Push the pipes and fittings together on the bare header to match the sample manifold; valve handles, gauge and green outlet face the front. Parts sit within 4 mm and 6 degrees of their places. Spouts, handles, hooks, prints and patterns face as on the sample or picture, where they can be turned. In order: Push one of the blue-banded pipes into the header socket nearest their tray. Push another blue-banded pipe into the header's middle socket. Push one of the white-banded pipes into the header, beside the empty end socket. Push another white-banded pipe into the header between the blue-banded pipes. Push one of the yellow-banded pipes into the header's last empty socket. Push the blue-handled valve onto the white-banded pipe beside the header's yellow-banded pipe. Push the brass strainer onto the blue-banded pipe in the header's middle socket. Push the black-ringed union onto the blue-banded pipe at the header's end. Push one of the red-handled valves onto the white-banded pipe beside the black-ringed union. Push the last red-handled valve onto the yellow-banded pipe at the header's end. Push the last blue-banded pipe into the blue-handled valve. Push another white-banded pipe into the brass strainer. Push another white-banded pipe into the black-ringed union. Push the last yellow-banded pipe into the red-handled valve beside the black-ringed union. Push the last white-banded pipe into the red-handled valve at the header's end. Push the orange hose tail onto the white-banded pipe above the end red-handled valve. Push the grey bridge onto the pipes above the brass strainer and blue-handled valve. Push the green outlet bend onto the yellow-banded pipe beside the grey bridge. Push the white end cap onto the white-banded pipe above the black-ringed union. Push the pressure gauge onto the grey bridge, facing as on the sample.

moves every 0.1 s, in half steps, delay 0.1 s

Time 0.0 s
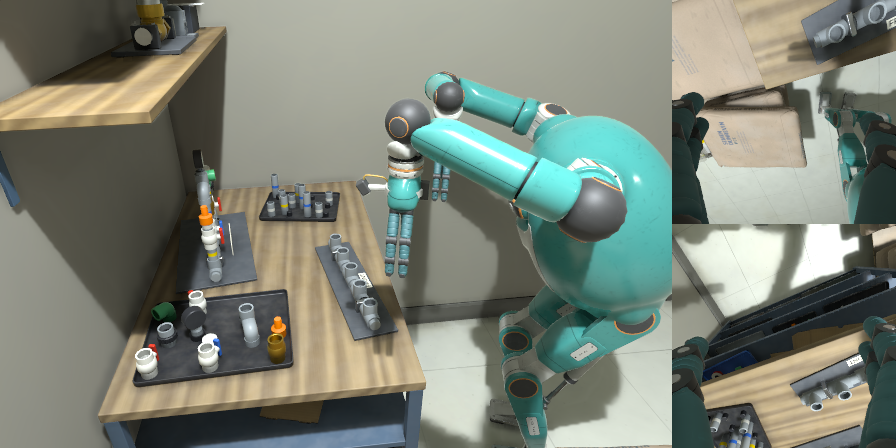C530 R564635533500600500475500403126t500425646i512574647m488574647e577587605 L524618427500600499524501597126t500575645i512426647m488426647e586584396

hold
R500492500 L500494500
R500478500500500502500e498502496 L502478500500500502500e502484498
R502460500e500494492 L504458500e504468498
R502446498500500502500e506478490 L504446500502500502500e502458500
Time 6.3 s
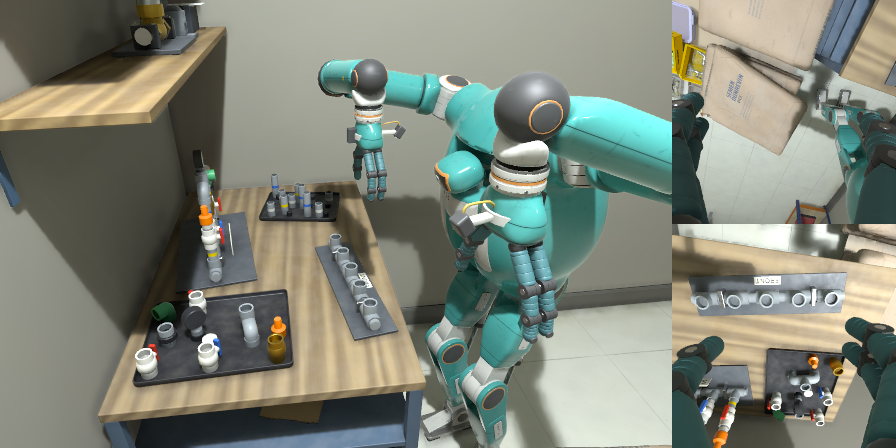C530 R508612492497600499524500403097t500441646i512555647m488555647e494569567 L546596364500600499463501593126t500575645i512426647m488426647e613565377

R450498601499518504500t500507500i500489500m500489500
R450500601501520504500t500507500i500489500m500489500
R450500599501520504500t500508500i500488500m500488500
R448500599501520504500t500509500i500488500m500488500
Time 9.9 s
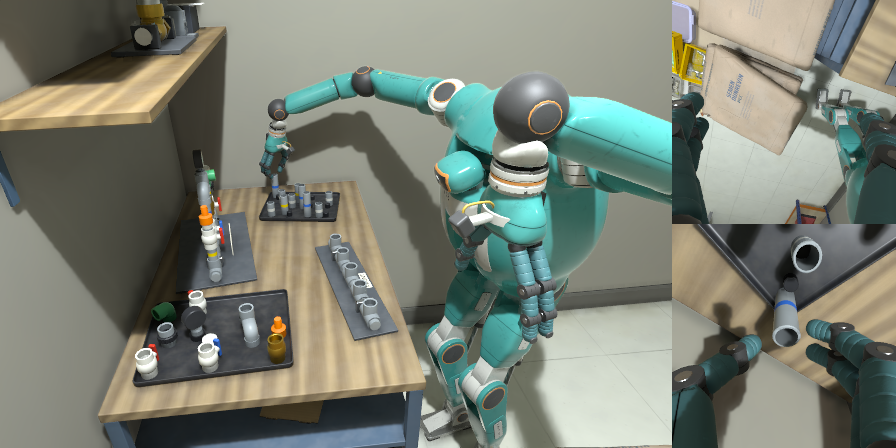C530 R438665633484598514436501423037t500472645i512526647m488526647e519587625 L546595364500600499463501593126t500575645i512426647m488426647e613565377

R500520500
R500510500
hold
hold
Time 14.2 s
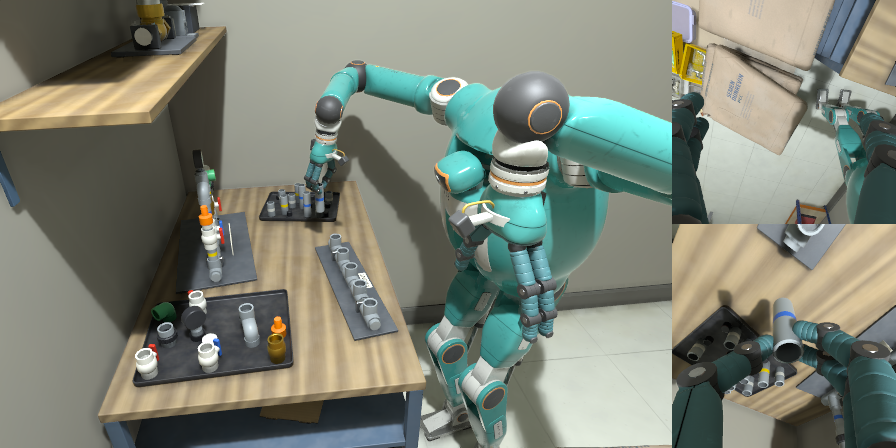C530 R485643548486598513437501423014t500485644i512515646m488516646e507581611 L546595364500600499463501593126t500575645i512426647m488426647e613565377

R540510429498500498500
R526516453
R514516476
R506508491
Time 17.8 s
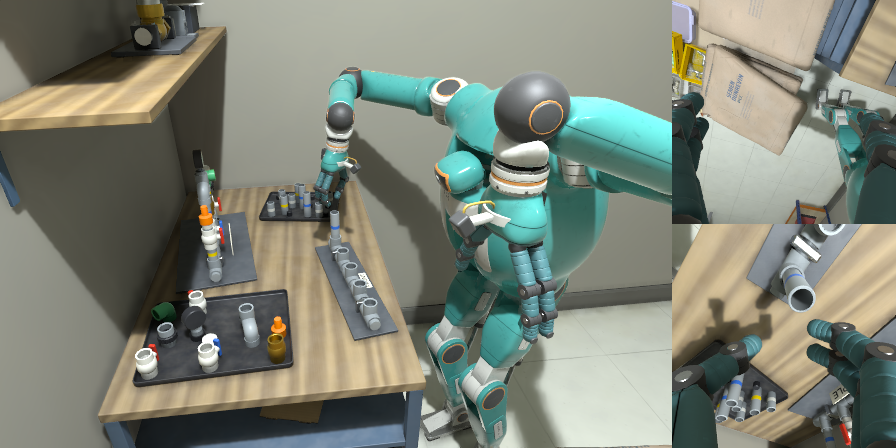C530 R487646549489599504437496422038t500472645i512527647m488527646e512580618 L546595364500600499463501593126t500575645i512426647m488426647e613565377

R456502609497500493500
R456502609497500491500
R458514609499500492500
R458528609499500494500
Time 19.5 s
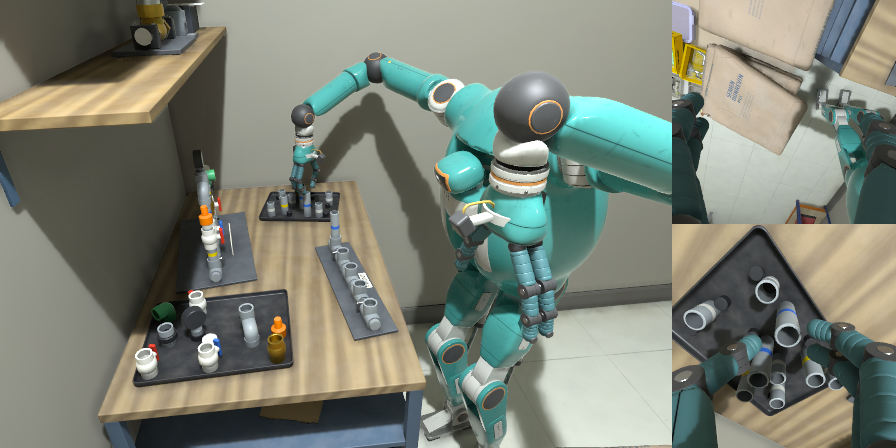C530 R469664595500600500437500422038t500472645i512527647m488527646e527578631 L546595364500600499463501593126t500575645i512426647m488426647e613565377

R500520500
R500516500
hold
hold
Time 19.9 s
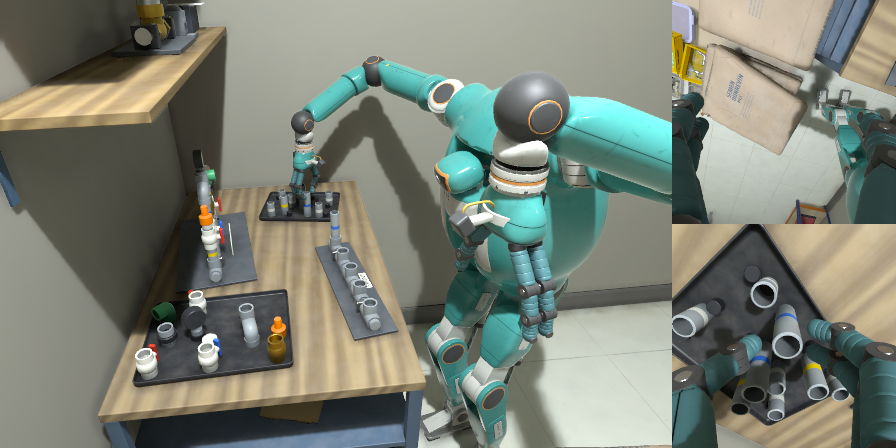C530 R469668595500600500437500422038t500472645i512527647m488527646e527579631 L546595364500600499463501593126t500575645i512426647m488426647e613565377

hold
Rt500508500i500491500m500492500
Rt500511500i500488500m500489500
Rt500511500i500487500m500489500
Rt500505500i500494500m500490500
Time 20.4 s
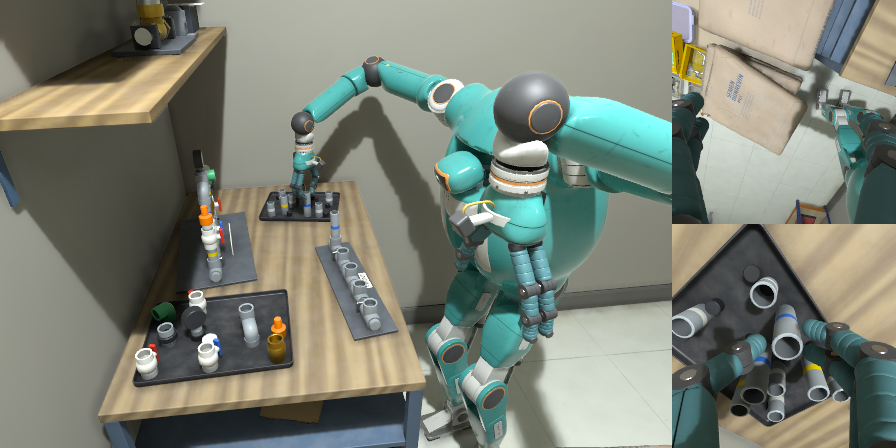C530 R469668595500600500437500422019t500481645i512517647m488518646e527579631 L546595364500600499463501593126t500575645i512426647m488426647e613565377

Rt500499500i500499499m500495500
Rt500512495i500490496m500493497
Rt500524489i500482492m500486493
Rt500524488m500486493
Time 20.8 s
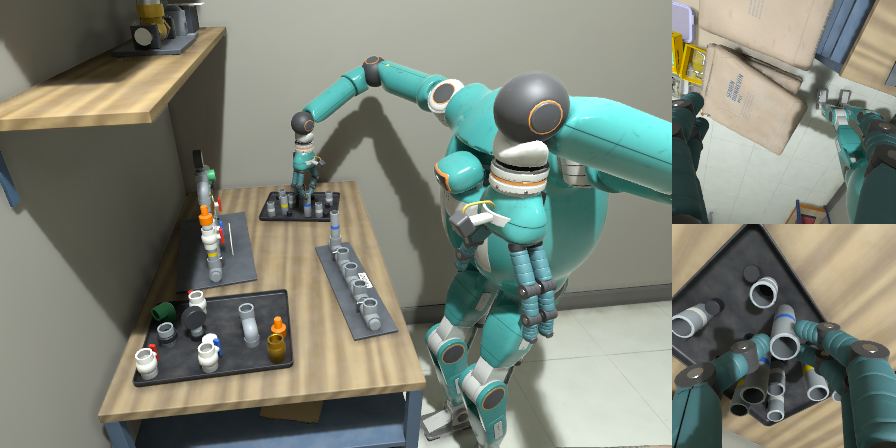C530 R469668595500600500437500422015t500483645i512515646m488515646e527579631 L546595364500600499463501593126t500575645i512426647m488426647e613565377

Rt500522490i500482493m500485494
hold
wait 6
R500494500
R500484500
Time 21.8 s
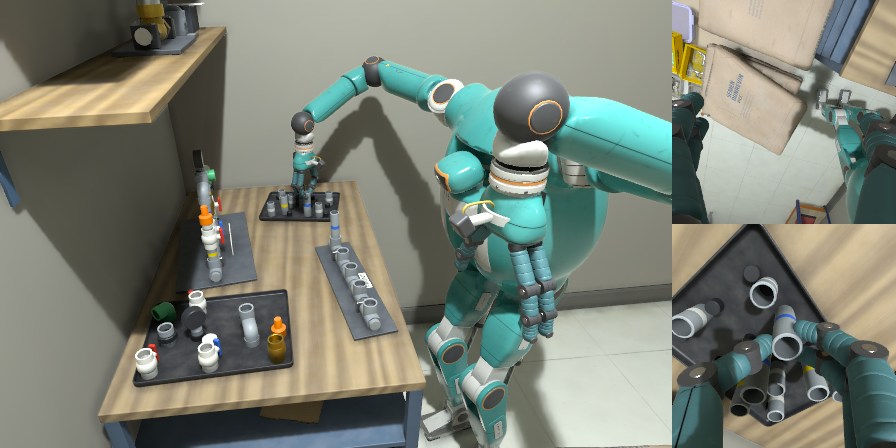C530 R469668595500600500437500422014t500484645i512516646m488515646e527579631 L546595364500600499463501593126t500575645i512426647m488426647e613565377

R500462500
R500438498
R504418486
R511406467
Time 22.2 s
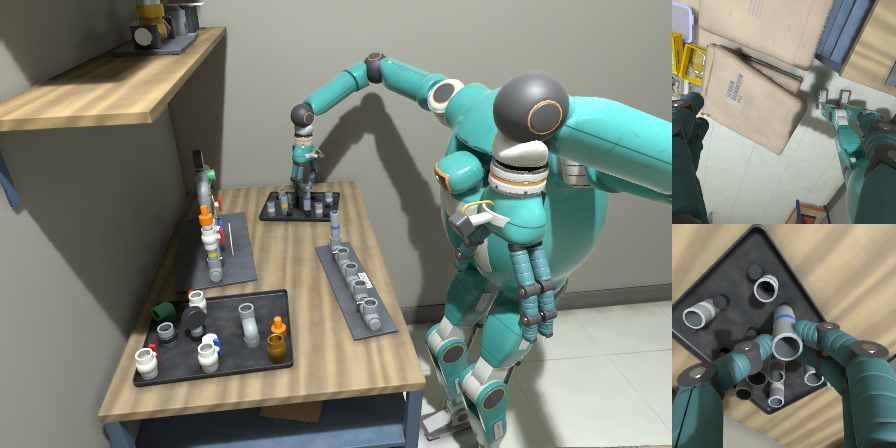C530 R469657594500600500437500422014t500484645i512516647m488515646e529574632 L546595364500600499463501593126t500575645i512426647m488426647e613565377

R519404444502498500500
R527402421
R533412404500498498500t500524488i500479491m500482492e475490480
R537430396498496498500t500526486i500476489m500480491e464494472
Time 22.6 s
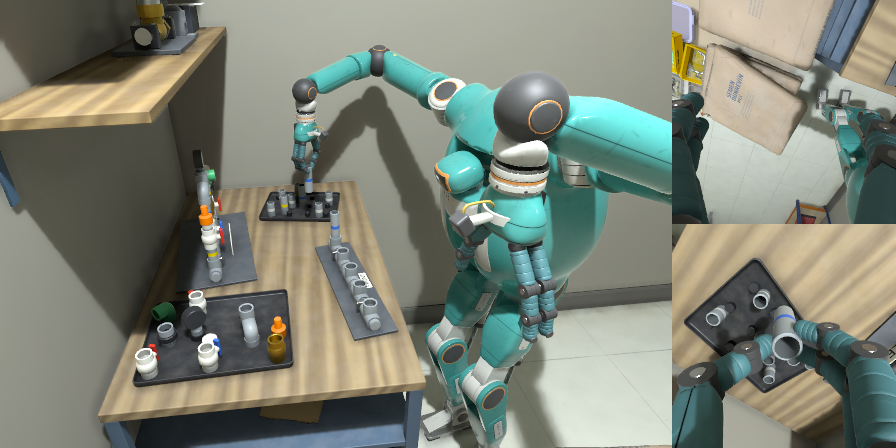C530 R474636580499600501438500422014t500484645i512516647m488515646e527570629 L546595364500600499463501593126t500575645i512426647m488426647e613565377

R535452396t500529484i500474488m500478490
R535476396500496498500
R535490396
R537498396500496500500
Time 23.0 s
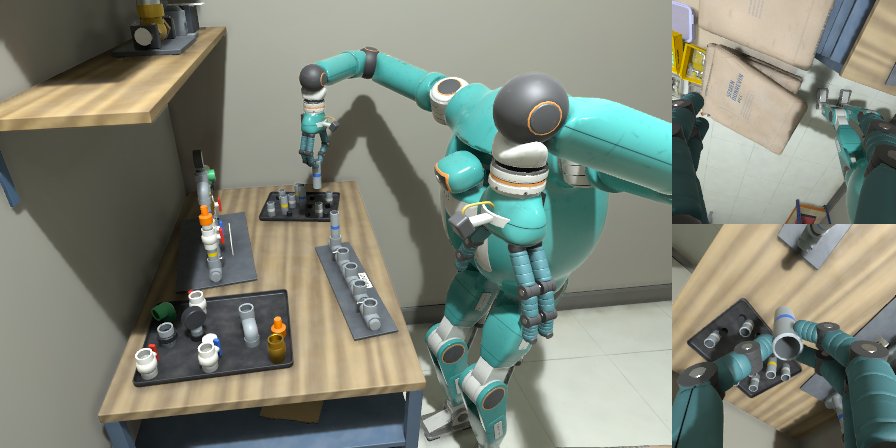C530 R481627557500600501440501420014t500485644i512516646m488515646e516573620 L546595364500600499463501593126t500575645i512426647m488426647e613565377

R537500394
R535500396498498500500
R535508396498496500500
R535520396e451518411
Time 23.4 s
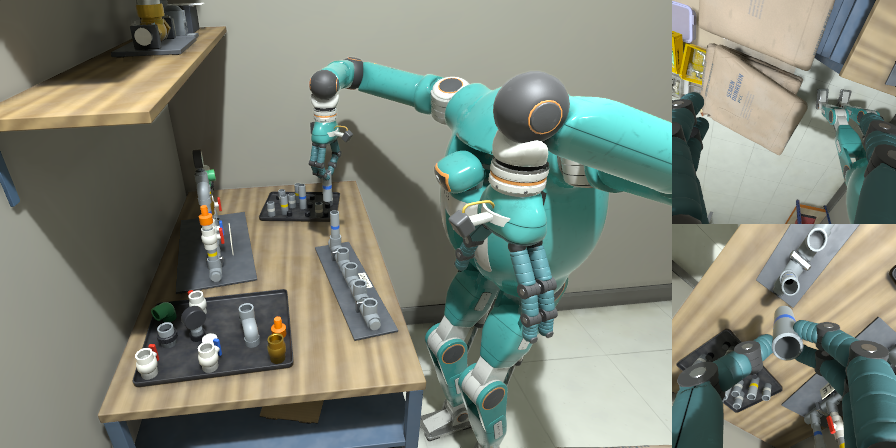C530 R490627531500600500442500418014t500485644i512516646m488515646e503578603 L546595364500600499463501593126t500575645i512426647m488426647e613565377

R535540396498498500500e456524408
R537560394498496498500e463536403
R536572400
R531570410
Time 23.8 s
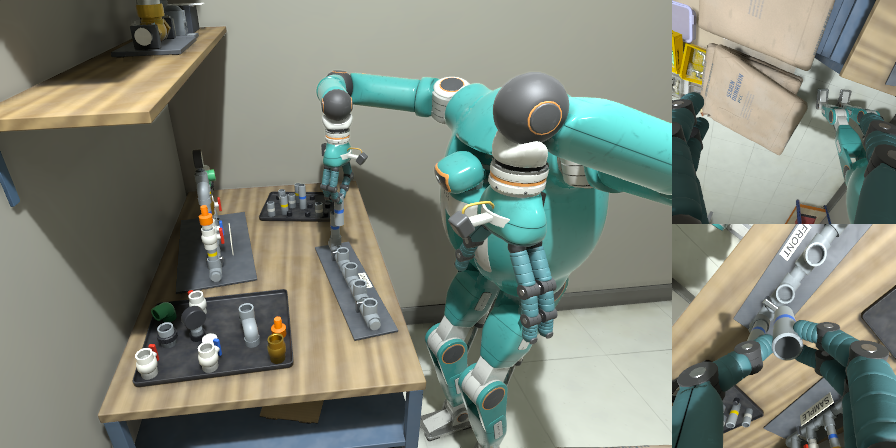C530 R497637511501600501444501417014t500485644i512516646m488515646e494585582 L546595364500600499463501593126t500575645i512426647m488426647e613565377

R525562429498498500500
R516542452
R508522475500498502500
R504508490
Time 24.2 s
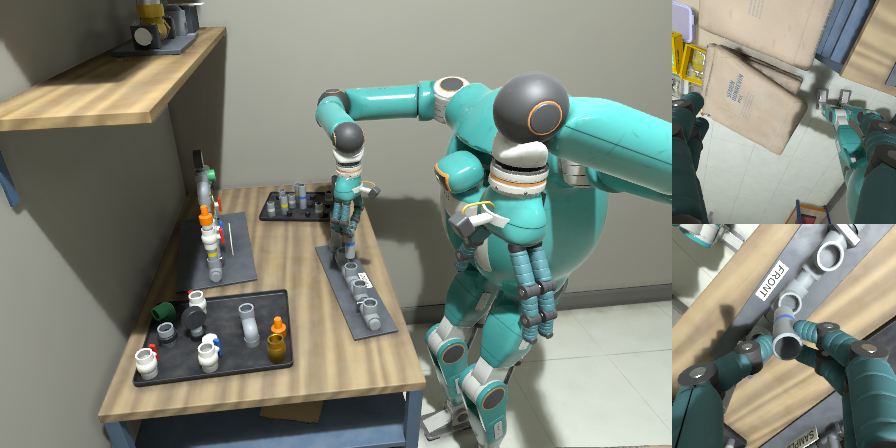C530 R502649497501600500445501417014t500485644i512516646m488515646e493592570 L546595364500600499463501593126t500575645i512426647m488426647e613565377

hold
R500500500498500500500
hold
hold
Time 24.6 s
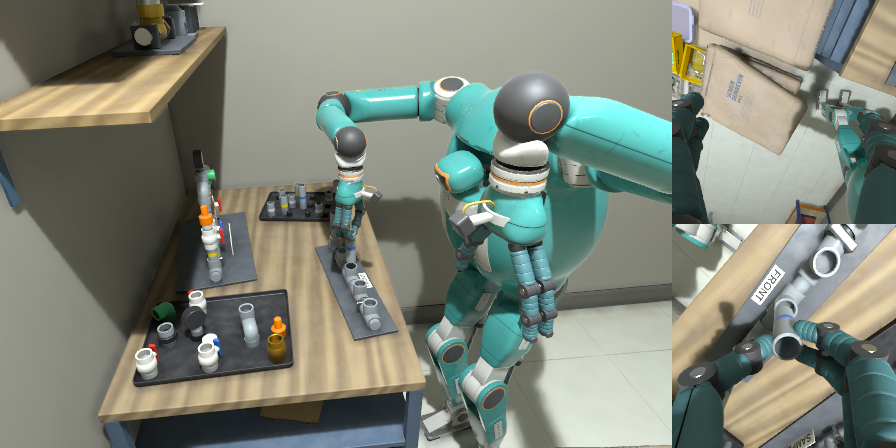C530 R502650496500600500445500416014t500485644i512516646m488515646e493592570 L546595364500600499463501593126t500575645i512426647m488426647e613565377

R500508502496500499500
R500518502492500499500
R500520502492500499500
R500516502
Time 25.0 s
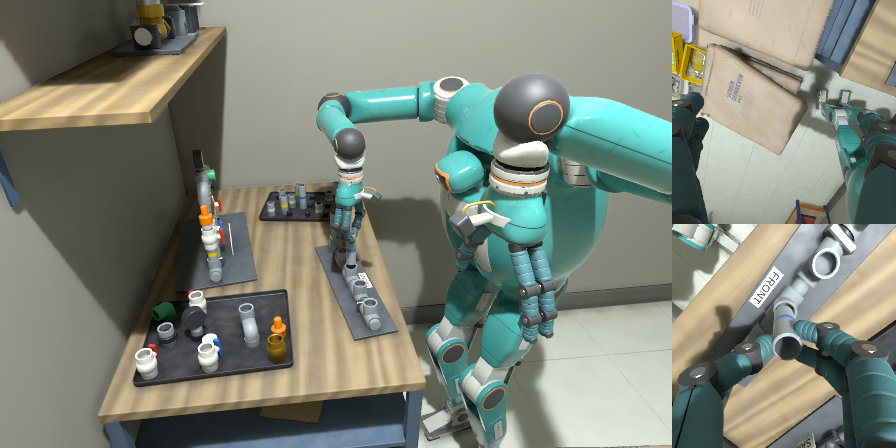C530 R502653496501600496445497416014t500485644i512516646m488515646e493594573 L546595364500600499463501593126t500575645i512426647m488426647e613565377

R500512500
R500514500
R502520502
R502524502
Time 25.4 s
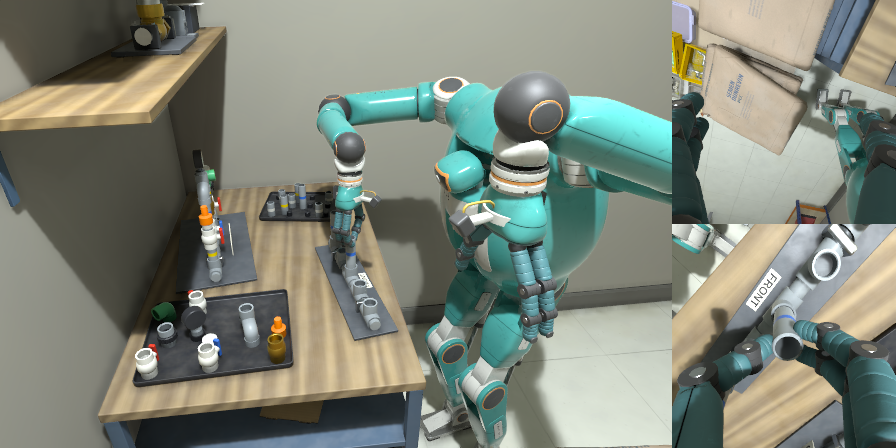C530 R502654496500600495445496416013t500485644i512516646m488515646e494595573 L546595364500600499463501593126t500575645i512426647m488426647e613565377

R501528504502500500500
R501530504
hold
R501526504
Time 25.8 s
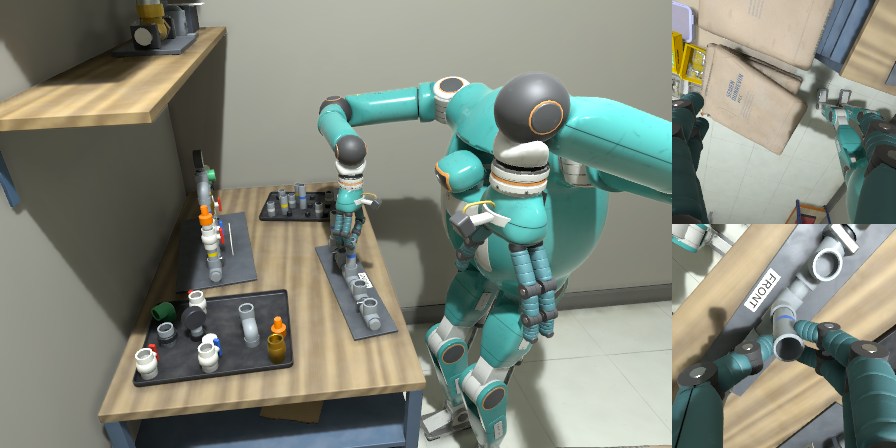C530 R502656496499600494445495416013t500486644i512516646m488515645e494596573 L546596364500600499463501593126t500575645i512426647m488426647e613565377

hold
hold
R502516502t500521489i500480492m500483493
R500510502t500508497i500493498m500494498
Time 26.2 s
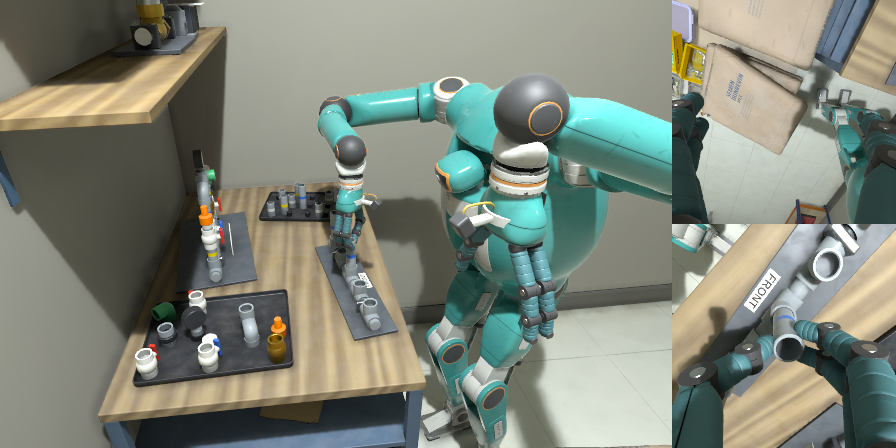C530 R502656496500600494445495416014t500485644i512516646m488516645e494596573 L546596364500600499463501593126t500575645i512426647m488426647e613565377

R500506502t500499500i500501500m500501500
R500504502t500498500i500502500m500502500
R500502500t500497500i500503500m500502500
R498500500t500496500i500503500m500503500
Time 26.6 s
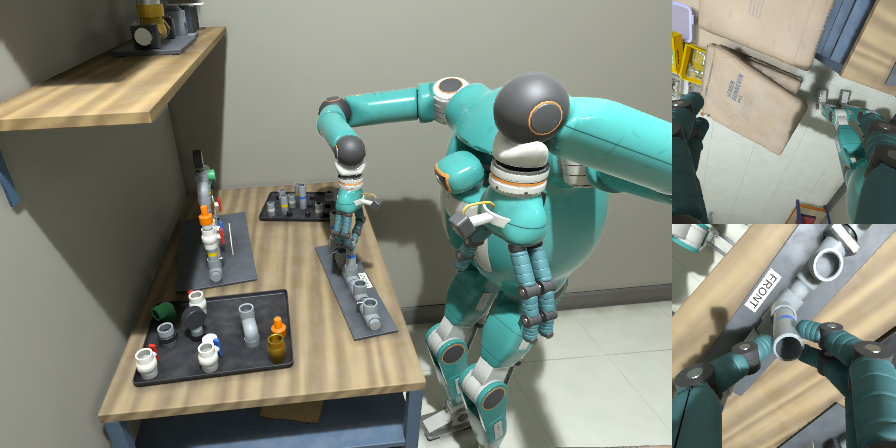C530 R502656496500600495445496416019t500482644i512519647m488518646e493596573 L546595364500600499463501593126t500575645i512426647m488426647e613565377

R500490502t500490501i500509500m500509501
R499476504m500509501
R492456513t500494501i500505500m500506501
R481444527
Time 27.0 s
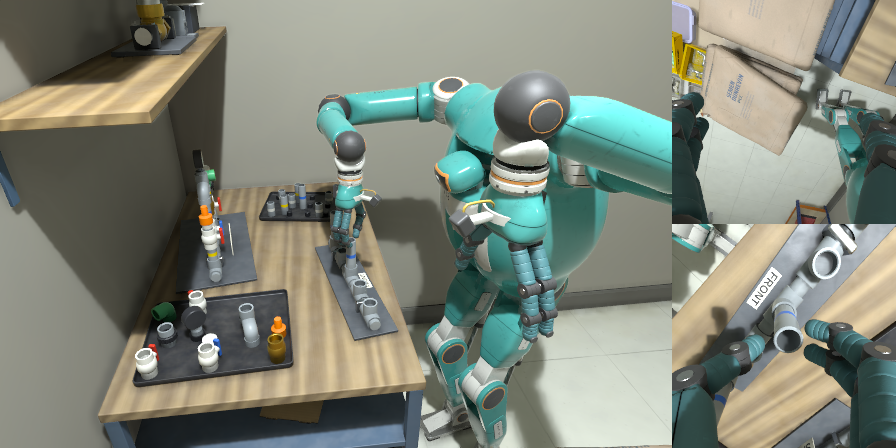C530 R500648498500600495445496416036t500473645i512527647m488527647e493593574 L546595364500600499463501593126t500575645i512426647m488426647e613565377

R468450550t500499501
R456468570
R446486585502500498500t500499500
R441496592e524480581
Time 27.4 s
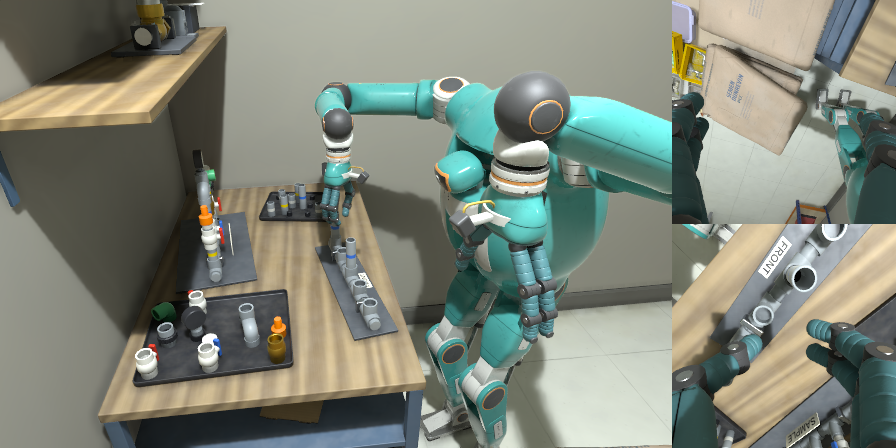C530 R490642514501600496445497416038t500472646i512527647m488527647e496588588 L546595364500600499463501593126t500575645i512426647m488426647e613565377

R441500594502500500500
R443502592
R441500592502500500500
R441502592
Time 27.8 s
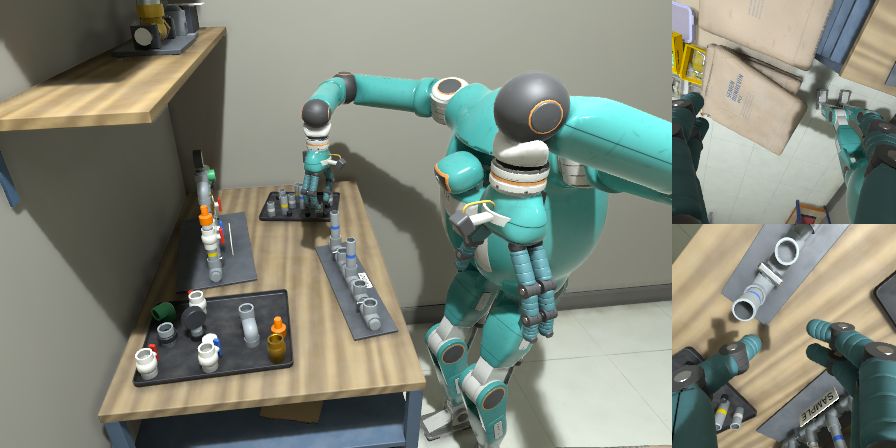C530 R479642532500600496445497416038t500472645i512527647m488527647e503584605 L546595364500600499463501593126t500575645i512426647m488426647e613565377

R443502592502500500500
R441502592
R441500592504500501500
R443502592e524484528
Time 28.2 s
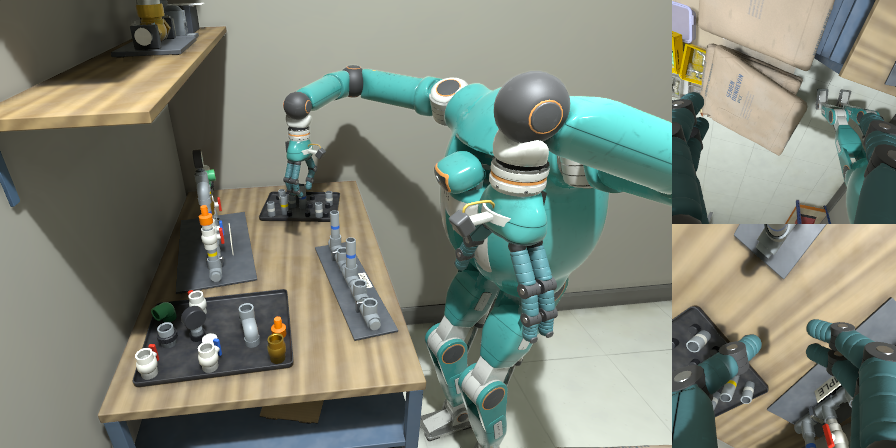C530 R466642553501600498445498416038t500472645i512527647m488527647e509582614 L546595364500600499463501593126t500575645i512426647m488426647e613565377

R441502594
R441502592
R441508594502500500500
R441512592
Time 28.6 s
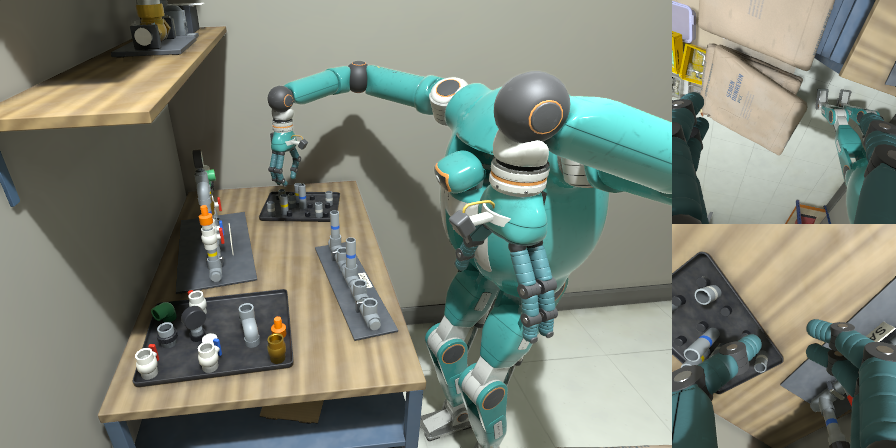C530 R453643574501600498445499416038t500472645i512527647m488527647e513581618 L546595364500600499463501593126t500575645i512426647m488426647e613565377

R441532590502500500500
R444552586504500501500
R454570576
R465582557
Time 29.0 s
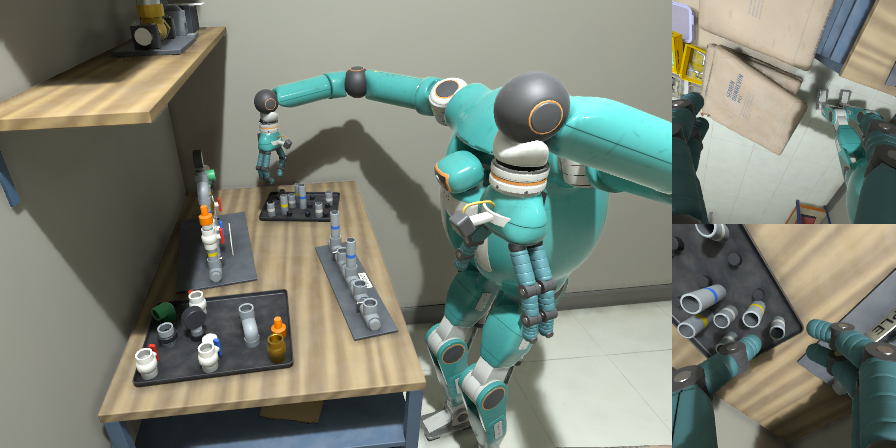C530 R442653593501600500445500416038t500472645i512527647m488527647e511586617 L546595364500600499463501593126t500575645i512426647m488426647e613565377

R478582535
R489572517e492528489
R497550506
R500530500
